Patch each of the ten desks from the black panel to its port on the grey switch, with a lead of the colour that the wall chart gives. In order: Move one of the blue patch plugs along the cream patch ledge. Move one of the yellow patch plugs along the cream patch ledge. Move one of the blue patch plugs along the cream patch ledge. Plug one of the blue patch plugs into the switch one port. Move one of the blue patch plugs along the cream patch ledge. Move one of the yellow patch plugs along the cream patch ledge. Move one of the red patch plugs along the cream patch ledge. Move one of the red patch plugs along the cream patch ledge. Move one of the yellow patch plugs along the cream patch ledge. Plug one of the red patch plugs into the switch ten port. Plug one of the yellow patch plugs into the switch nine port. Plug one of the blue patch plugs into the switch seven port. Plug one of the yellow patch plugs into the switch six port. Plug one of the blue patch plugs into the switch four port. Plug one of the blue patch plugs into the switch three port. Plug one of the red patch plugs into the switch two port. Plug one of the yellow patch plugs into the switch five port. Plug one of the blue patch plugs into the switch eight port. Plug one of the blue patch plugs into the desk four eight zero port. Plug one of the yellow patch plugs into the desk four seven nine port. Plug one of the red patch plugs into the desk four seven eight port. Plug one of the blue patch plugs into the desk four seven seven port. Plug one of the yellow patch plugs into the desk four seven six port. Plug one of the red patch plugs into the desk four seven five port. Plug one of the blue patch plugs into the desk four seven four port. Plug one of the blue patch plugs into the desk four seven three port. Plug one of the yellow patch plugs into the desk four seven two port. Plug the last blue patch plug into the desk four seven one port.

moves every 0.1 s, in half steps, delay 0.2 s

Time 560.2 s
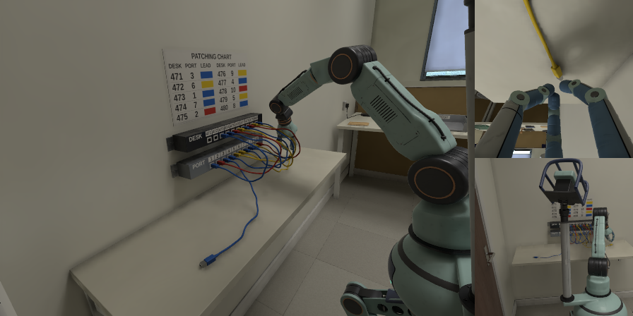C519 R560583531526589537453478585007t500492648i516509648m492505647e585495438

R533438437499480492500
R521460416499480492500
R516478400499480492500
R514492395500480491500
R512500396500480491500
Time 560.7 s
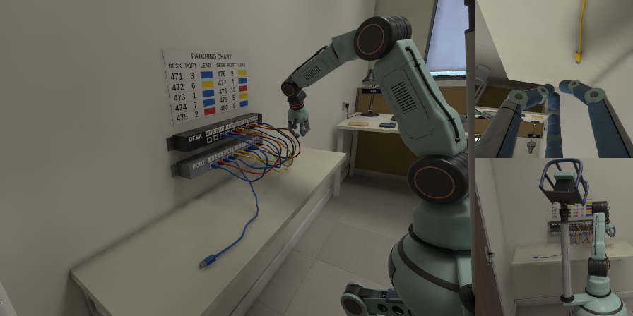C519 R569565516524587542437481575007t500492647i515508648m493505647e595480420

R512502396499480492500
R512502396499482492500
R503496395500482491500
R491488403501480493500
R470480410499480494500
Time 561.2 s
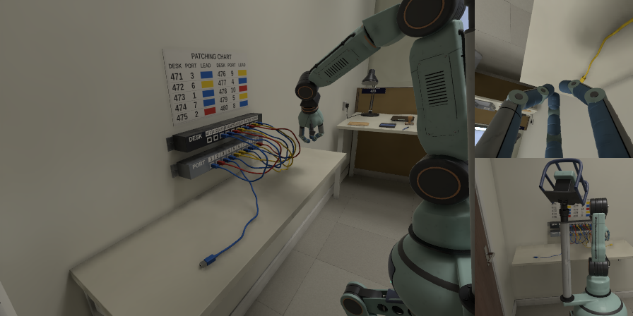C519 R573564487522585548422486561007t500492647i515508648m493504647e608471397

R450476415499480494500
R440478417501482493500
R435480415501480493500
R434480418501480493500
R433480420501480493500
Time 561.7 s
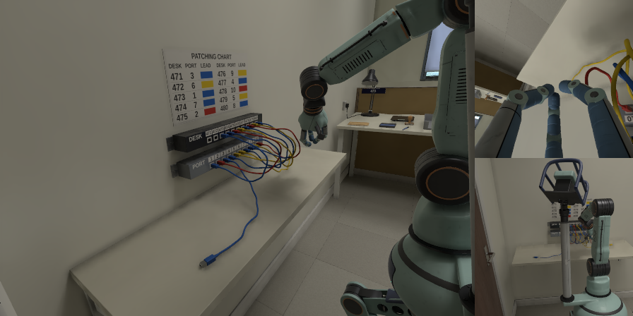C519 R564559463518582554411490545007t500492647i515508648m493504647e621469390

R429476427502480495500
R425470431502480495500
R421466437502480495500
R416464441504480494500
R414464451504480494500
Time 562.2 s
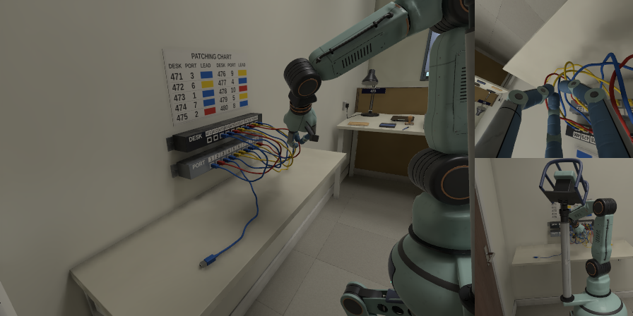C519 R546552442512580559404495527007t500492647i515508648m493504647e619470396

R413462463504480494500
R411462479505480496500
R409464493505480496500
R407462509505480496500
R407464522505480498500
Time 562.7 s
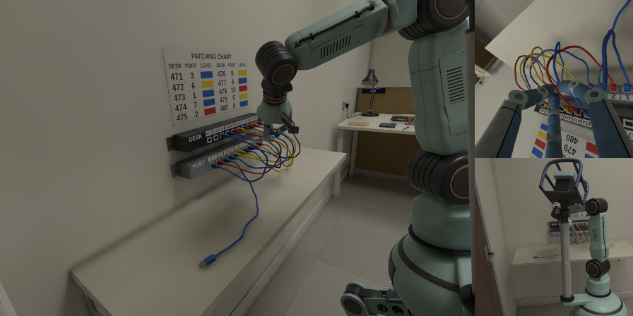C519 R523541430505577564400500508007t500492647i515508648m493504647e604472397

R409470532507480497500
R410480539507480497500
R427502537506484499500
R450524531504488500500
R470540525
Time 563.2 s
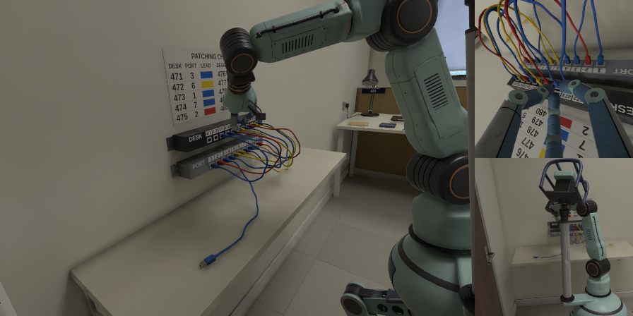C519 R498533436497574567401505490007t500492647i515508648m493504647e586478396

R481548515
R487544510
R492530506
R496516502
hold
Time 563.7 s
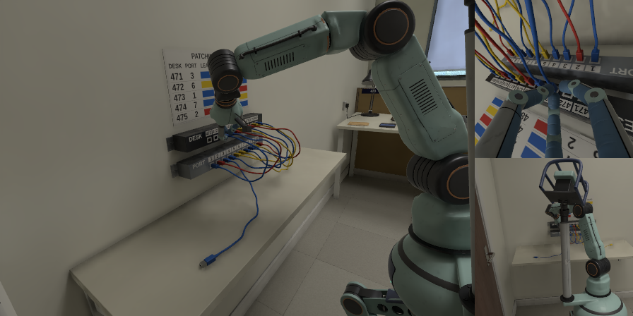C519 R489542442494572569401505485007t500492647i515508648m493504647e579481398

hold
hold
Ri508505499
hold
Ri508505499
Ri509506499
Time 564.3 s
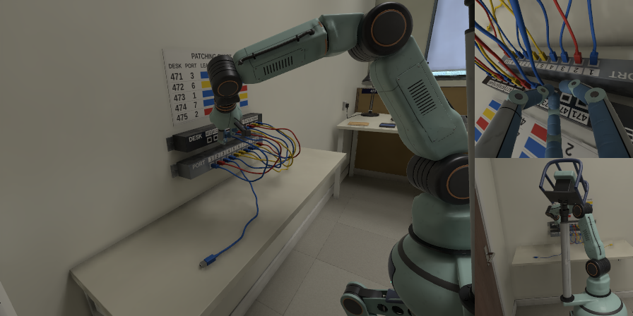C519 R489544442493572569401505485008t500492647i517509648m493504647e578482398

Ri509505499
hold
Ri503502500
hold
hold
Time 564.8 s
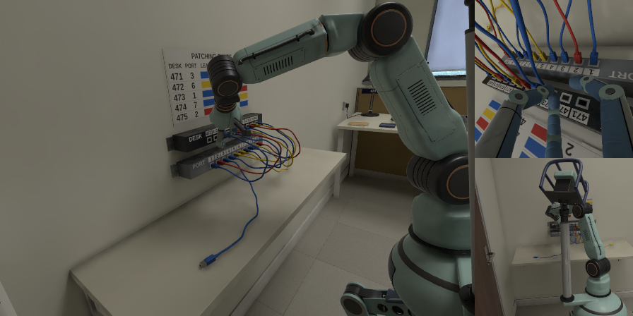C519 R489544442493572569401505485018t500492647i530517646m493504647e578482398

R507488506
R515472509
R525456513498504501500
R531448521497508503500
R543466546494516505500
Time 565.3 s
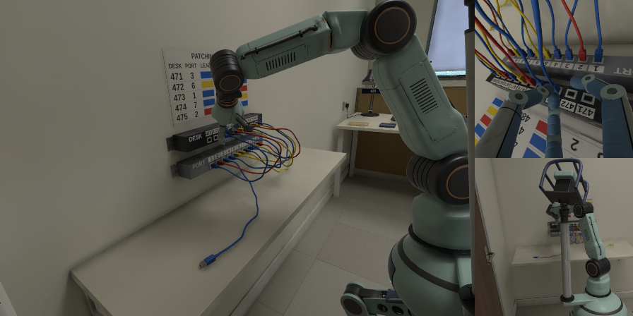C519 R491540443493573568401505485019t500492647i531518647m493504647e580481398

R556486571490526507500
R563496581489530509500
R563496581491530509500
R564496583491530509500
R564498583490530511500
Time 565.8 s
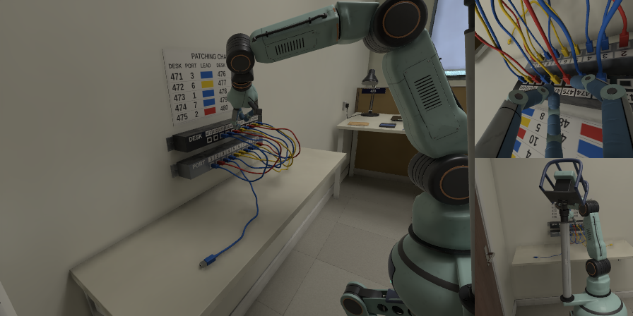C519 R507534462503578562400497508019t500492647i531518647m493504647e589477402

R563498581492528512500
R566496582494530511500
R564496583494530511500
R560498580492530512500
R563502581495530513500
